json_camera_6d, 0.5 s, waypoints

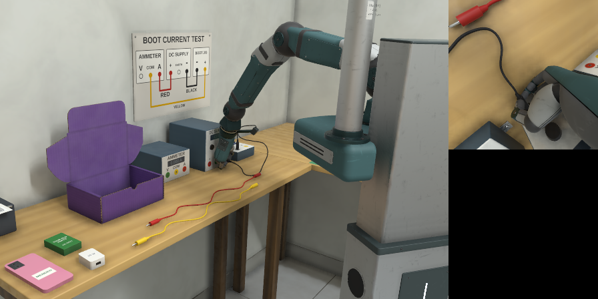R 7 46 1696, 9 40 91, -53 80 -30, 0, tips 21 35 105, 19 54 110, 6 45 62. Base. Camera 544, 3 -96 -28
{"arm": {"position": [0.007, 0.046, 1.696], "rotation": [0.844, 0.452, -0.288, -0.528, 0.795, -0.298], "gripper": 0.000, "thumb": [0.021, 0.035, 0.105], "index": [0.019, 0.054, 0.110], "middle": [0.006, 0.045, 0.062]}, "base": [0.000, 0.000, 0.000]}

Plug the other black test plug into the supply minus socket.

{"arm": {"position": [0.011, 0.045, 1.694], "rotation": [0.841, 0.461, -0.283, -0.534, 0.794, -0.293], "gripper": 0.000, "thumb": [0.021, 0.054, 0.093], "index": [0.024, 0.032, 0.092], "middle": [0.006, 0.045, 0.063]}, "base": [0.000, 0.000, 0.001]}
